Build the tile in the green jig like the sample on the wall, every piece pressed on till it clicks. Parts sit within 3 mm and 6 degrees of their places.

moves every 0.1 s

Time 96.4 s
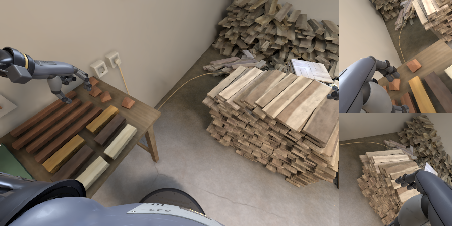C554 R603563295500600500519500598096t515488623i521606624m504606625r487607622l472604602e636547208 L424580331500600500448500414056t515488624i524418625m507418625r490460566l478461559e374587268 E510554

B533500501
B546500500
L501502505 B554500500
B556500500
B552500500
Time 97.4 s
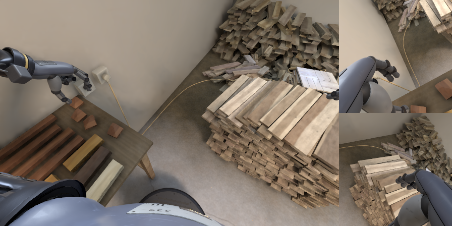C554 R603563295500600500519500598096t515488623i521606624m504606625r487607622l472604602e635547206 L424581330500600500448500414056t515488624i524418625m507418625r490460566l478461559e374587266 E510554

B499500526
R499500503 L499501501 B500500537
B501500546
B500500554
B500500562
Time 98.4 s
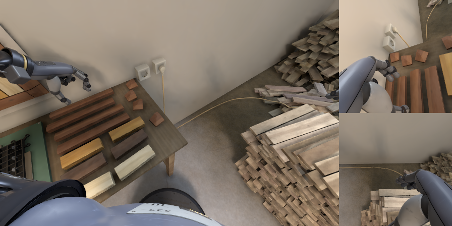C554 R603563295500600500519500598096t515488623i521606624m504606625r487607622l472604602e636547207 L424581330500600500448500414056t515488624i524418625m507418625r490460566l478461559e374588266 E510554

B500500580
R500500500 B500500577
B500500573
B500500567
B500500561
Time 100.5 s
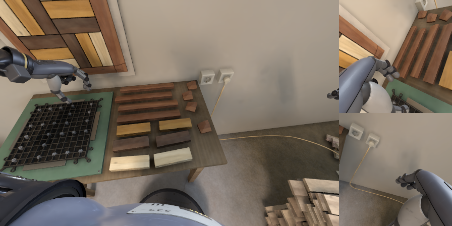C554 R603562295500600500519500598096t515488623i521606624m504606625r487607622l472604602e636547207 L424580330500600500448500414056t515488624i524418625m507418625r490460566l478461559e374587267 E510554

R500476500e500478501 L500476500e499476501
R500478500e500479500 L500478500e500478500
R500478500e500479500 L500478499e500479500
R500479500e500479500 L500479499e500480500
R500481500e500480500 L500481500e500481500
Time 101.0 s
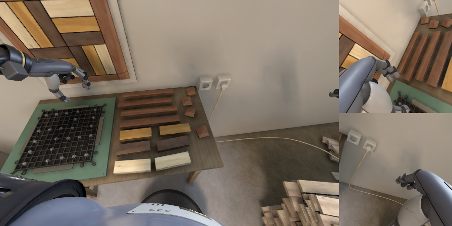C554 R603561295500600500519500598096t515488623i521606624m504606625r487607622l472604602e636547208 L424579330500600500448500414056t515488624i524418625m507418625r490460566l478461559e374586268 E510554

R500481500e500481499 L500482500e500481500
R500483500e500482499 L500483500e501482499
R500485500e499481497 L500484500e502484498
R500488500e499483496 L500489500e503488497
L500495500
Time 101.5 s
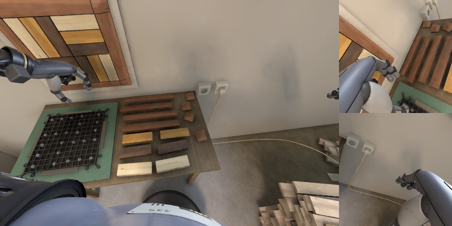C554 R603563295500600500519500598096t515488623i521606624m504606625r487607622l472604602e636547207 L424581330500600500448500414056t515488624i524418625m507418625r490460566l478461559e374587267 E510554

L500499500
R500500500
hold
hold
E504498
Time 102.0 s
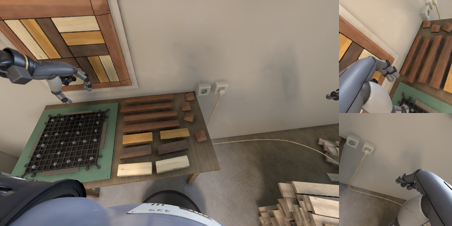C554 R603563295500600500519500598096t515488623i521606624m504606625r487607622l472604602e636547207 L424581330500600500448500414056t515488624i524418625m507418625r490460566l478461559e374587267 E511554

E520489
E542478
E556471
E548475
hold
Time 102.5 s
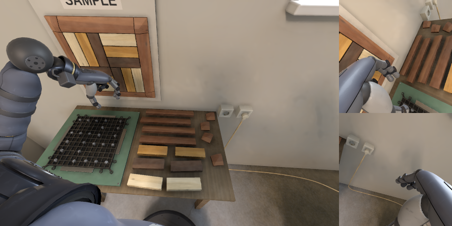C548 R614565270500600500539500592096t515488623i521606624m504606625r487607622l472604602e627550177 L446583342500600500432500427056t515488624i524418625m507418625r490460566l478461559e384589290 E523548

hold
hold
hold
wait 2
L502501500
L511507502500503500500
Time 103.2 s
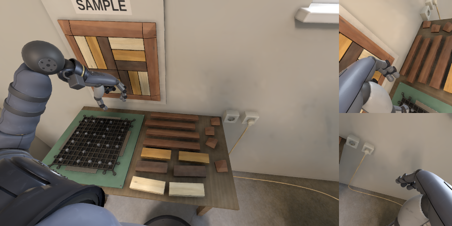C547 R615566267500600500542500591096t515488623i521606624m504606625r487607622l472604602e626550174 L450583343500600500430500429056t515488624i524418625m507418625r490460566l478461559e386590293 E524547

L522513504500506500500
L534520507500508500500
L542524509501509499500
L545527509501510499500e515504520
L546527509501511499500e523513523
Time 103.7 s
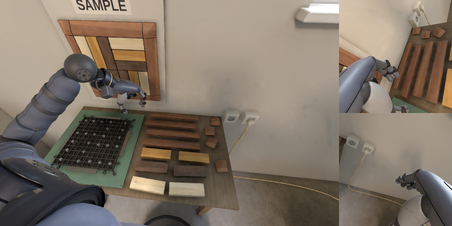C547 R615566267500600500542500591096t515488623i521606624m504606625r487607622l472604602e626550174 L468594346500600500420500440056t515488624i524418625m507418625r490460566l478461559e389588300 E524547

L547527509501512499500e530519523
L548527509501511498500
L548527509500511498500
L547528509500511499500
L547528509501511499500
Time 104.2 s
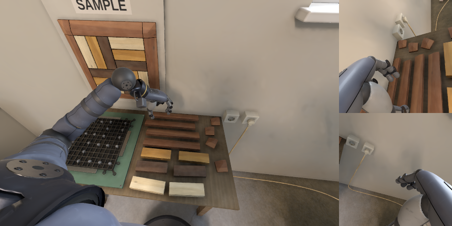C547 R615565267500600500542500591096t515488623i521606624m504606625r487607622l472604602e626550174 L493609351501600500409501458056t515488624i524418625m507418625r490460566l478461559e407598311 E524547

L547527509501511499500
L547527509501511499500
L547527509501512499500
L547528509501511499500
L547527509500511498500
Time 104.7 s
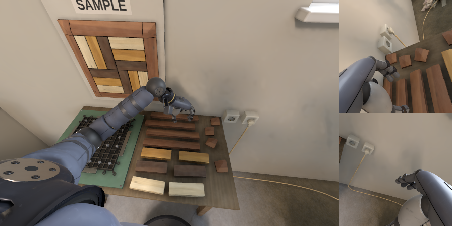C547 R615565267500600500542500591096t515488623i521606624m504606625r487607622l472604602e626550174 L518624356502600501403502478056t515488624i524418625m507418625r490460566l478461559e429605316 E524547

L547527509500511498500
L546527509501511499500
L546528509501511499500
L547527509500511499500
L546527509500511499500
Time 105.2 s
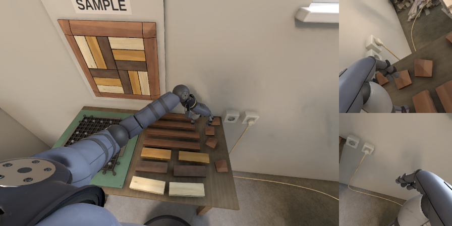C547 R615565267500600500542500591096t515488623i521606624m504606625r487607622l472604602e626550174 L543639360503600499400503498056t515488624i524418625m507418625r490460566l478461559e453605320 E524547

L543526508501510499500
L531523506501507499500
L518518503500504499500
L507510501
L502504500
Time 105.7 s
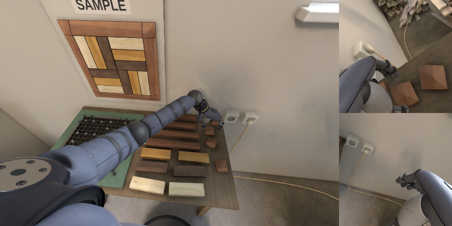C547 R615565267500600500542500591096t515488623i521606624m504606625r487607622l472604602e626550174 L557649363504600499401504510056t515488624i524418625m507418625r490460566l478461559e469602320 E524547

hold
hold
L499507501
L498515501501499499500
L499517500
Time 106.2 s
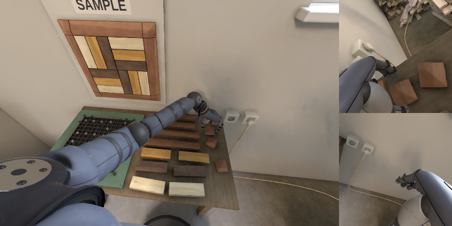C547 R615565267500600500542500591096t515488623i521606624m504606625r487607622l472604602e626550174 L557653363505600500401505509056t515488624i524418625m507418625r490460566l478461559e470603319 E524547

L500515500
L500512500
L500511500
hold
hold
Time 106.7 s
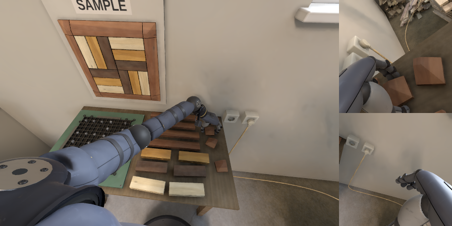C547 R615565267500600500542500591096t515488623i521606624m504606625r487607622l472604602e626550174 L557658364505600500401505509057t515490624i524418625m507418625r490460566l478461559e471603318 E524547

L499505500t500491500i500508500m500508500
Lt500488500i500512500m500512500
Li500512500m500512500
L500505500t500488500i500505500m500505500
Lt500497499i500501499m500501499
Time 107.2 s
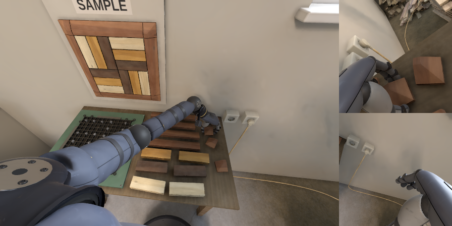C547 R615565267500600500542500591096t515488623i521606624m504606625r487607622l472604602e626550174 L557658364505600500401505509045t515488625i524427626m507427626r490460566l478461559e472603318 E524547

Lt500492499i499502499m499502499r500500497l501500498
hold
Lt500490499i499504499m500503499r500500497l501499497
Lr500500497
Li500504500m500503499r500500497l500500498
Li500503500r500500497l500500498
